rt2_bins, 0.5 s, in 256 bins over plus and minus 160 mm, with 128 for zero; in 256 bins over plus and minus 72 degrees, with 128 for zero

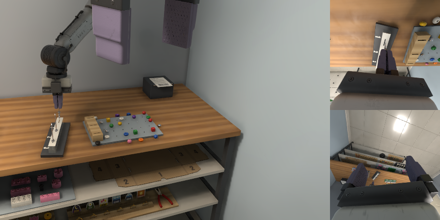R 632 -125 528, 0 0 -100, 0 -100 0, 94. L -61 209 107, 7 -5 -100, 65 76 0, 2. Base. Camera 855 -385 610, -54 73 -43, 78 62 8

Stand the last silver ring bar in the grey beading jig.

0 128 128 128 128 128 128 0 128 127 124 128 128 126 255 128 128 128
